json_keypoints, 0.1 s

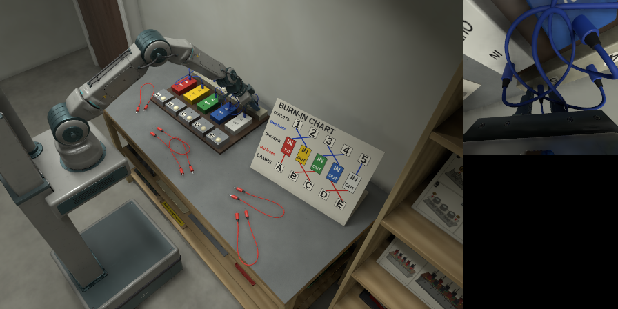R 771 -190 66, 52 -27 -81, 46 89 0, 28. Base. Camera -138 -1042 1164, 44 49 -75, 74 -67 -1
{"arm": {"points": [708.3, -156.9, 162.8, 759.9, -210.8, 65.8, 782.0, -168.3, 65.8]}, "base": [0.0, 0.0, 0.000]}

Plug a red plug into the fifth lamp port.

{"arm": {"points": [698.6, -151.9, 185.5, 747.6, -205.7, 87.1, 770.5, -163.7, 87.2]}}
